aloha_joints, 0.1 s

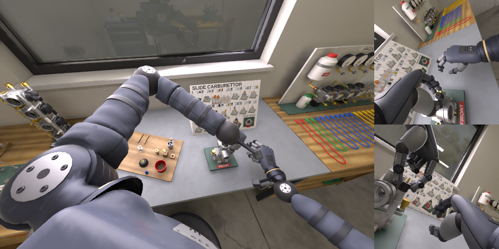R joints 46 43 -85 99 -61 -24 129, 566 -48 73, 50 51 -70, 63 34 70, 23, tips 15 28 124, 24 66 125, 6 66 126, -10 40 66, -21 39 60. L joints 90 28 -109 117 42 -67 89, 486 23 128, 0 -1 -100, -97 26 0, 18, tips 16 -31 124, 23 -64 125, 5 -64 125, -9 -40 58, -22 -40 53. Torso joints 723. Base. Head 32 48. Camera 117 42 632, 56 36 -74, 54 -84 0
[1.578, 0.481, -1.909, 2.035, 0.740, -1.173, 1.556, 0.19, 0.016, -0.031, 0.124, 0.023, -0.064, 0.125, 0.005, -0.064, 0.125, -0.009, -0.040, 0.058, -0.022, -0.040, 0.053, 0.805, 0.755, -1.484, 1.719, -1.068, -0.425, 2.251, 0.24, 0.015, 0.028, 0.124, 0.024, 0.066, 0.125, 0.006, 0.066, 0.126, -0.010, 0.040, 0.066, -0.021, 0.039, 0.060, 0.723, 0.000, 0.000, 0.000, 0.566, 0.838]

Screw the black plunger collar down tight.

[1.534, 0.375, -1.861, 1.994, 0.772, -1.454, 1.854, 0.19, 0.016, -0.030, 0.124, 0.023, -0.063, 0.125, 0.005, -0.064, 0.125, -0.010, -0.040, 0.060, -0.021, -0.039, 0.054, 0.804, 0.754, -1.484, 1.718, -1.070, -0.424, 2.252, 0.24, 0.014, 0.028, 0.124, 0.023, 0.066, 0.125, 0.005, 0.066, 0.126, -0.010, 0.040, 0.066, -0.022, 0.039, 0.060, 0.723, 0.000, 0.000, 0.000, 0.565, 0.838]
